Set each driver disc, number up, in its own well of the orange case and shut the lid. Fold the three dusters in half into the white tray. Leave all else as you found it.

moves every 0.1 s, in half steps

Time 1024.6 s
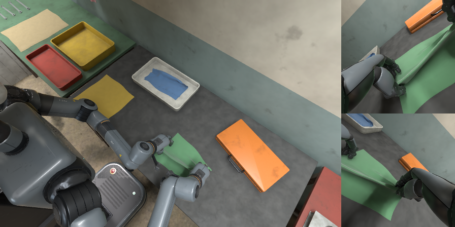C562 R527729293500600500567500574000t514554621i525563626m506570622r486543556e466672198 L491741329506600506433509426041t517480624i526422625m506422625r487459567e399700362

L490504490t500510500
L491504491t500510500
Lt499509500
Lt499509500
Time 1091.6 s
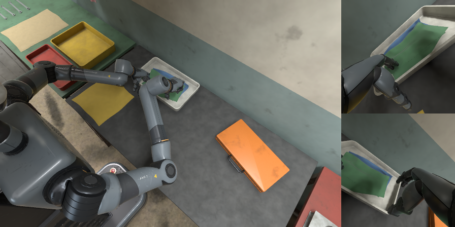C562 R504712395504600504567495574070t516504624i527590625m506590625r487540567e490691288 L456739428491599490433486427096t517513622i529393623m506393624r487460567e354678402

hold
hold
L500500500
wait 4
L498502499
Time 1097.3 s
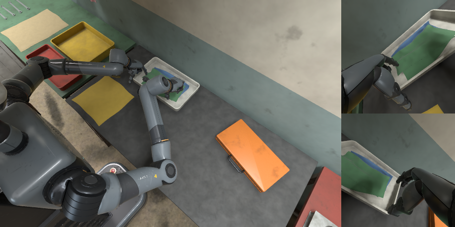C562 R504712395503600504567495574070t516504624i527590625m506590625r487540567e490691288 L451729435491599489434486426071t517513622i529395623m506456575r487460567e349674404

R500500503
R500502507t500498500i500502500m500502500 L499500502499500502500
R499504514499500502500 L499500502498500503500
R499506522496500502500t500497500i500503500m500503500 L498498503498500506500
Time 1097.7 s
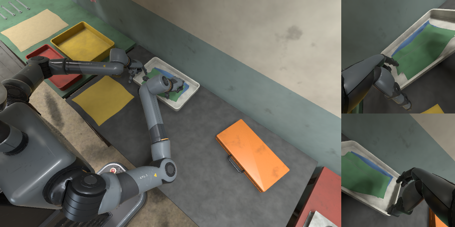C562 R504712396503600504567495574072t516502624i528591625m506591625r487540567e490690290 L451729435490599488434484426071t517513622i529395623m506456575r487460567e350673404

R499510529495500504500t500497500i500503500m500503500 L496498505497500508500
R498514533495500504500t500497500m500503500 L496498505494500508500
R497512538495500504500t501496500i500503500m500504500 L496498505495500511500
R497512538496500505500i500503500 L496498505496500509500
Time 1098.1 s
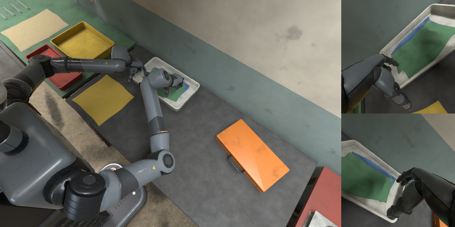C562 R504715403500600499567501574079t516499624i528594625m506595625r487540567e488687298 L450729436483597485435478427071t517513622i529395623m506456575r487460567e353672405

R499512536496500505500t500496500i500504500m500504500 L496498505496500509500
R499512536495500504500 L496496505496500509500
R499512539495500504500t500496500i500504500m500504500 L496498505495498511500
R500512537496500502500 L496498505496498509500
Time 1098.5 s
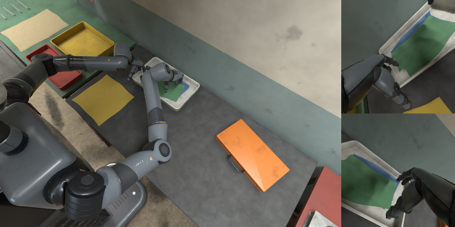C562 R504718412496600495567506574088t517494624i528599625m506599625r487540567e484683307 L448728437476595481438470428071t517513622i529395623m506456575r487460567e356671406

R499512536496500502500t500496499i500504500m500504500 L496500505494500508500
R499512536496500505500 L496498505496500509500
R499514536496500505500t500495499i500504499m500505500 L499498504496500509500
R499516536495500504500t500498500i500501500m500502500 L498500503496500509500
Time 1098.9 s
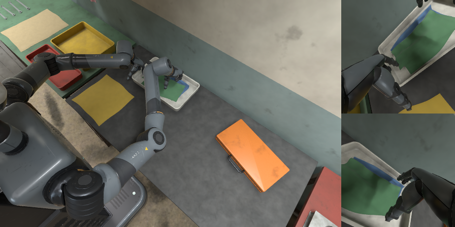C562 R503721420493599492566511574096t516490623i529603624m506603625r487540567e479677316 L448728438470593478440464429071t517513622i529395623m506456575r487460567e360670407

R499520532495500504500t500497499i500503499m500504500 L498502503496500509500
R498526526 L496504505496500509500
R499532519 L498514503
R499534514 L498520503499500502500
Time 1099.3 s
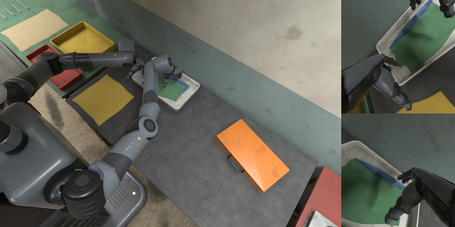C562 R503727425490599489566514573096t516487622i529606624m506607625r487540567e472670324 L447730438465590475442458430071t517513622i529395623m506456575r487460567e363670407

R500530507 L497522500
R499522504 L497518500
R500516503e495492506 L500512500
R499510502 L501506498
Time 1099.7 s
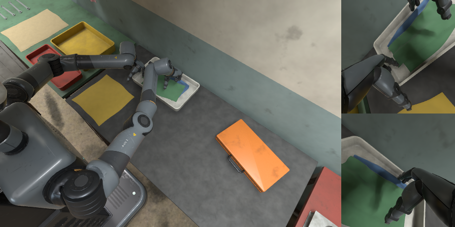C562 R503732427491599490566514574096t516487622i529606623m506607625r487540567e468669327 L446733439464590475442458430071t517513622i529395623m506456575r487460567e363671406

hold
hold
hold
hold
hold
L500500500
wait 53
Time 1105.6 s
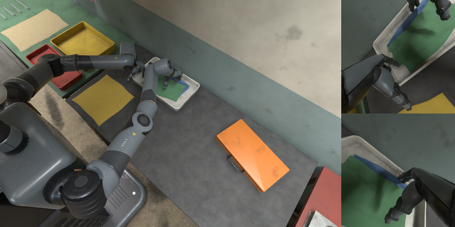C562 R503733427491599490566514573096t516487622i529606623m506607625r487540567e468669327 L447734439464590475442458430071t517513622i529395623m506456575r487460567e363671406

R500502500
R500504500
R500506500 L497502500500498500500
R500508500e499494504
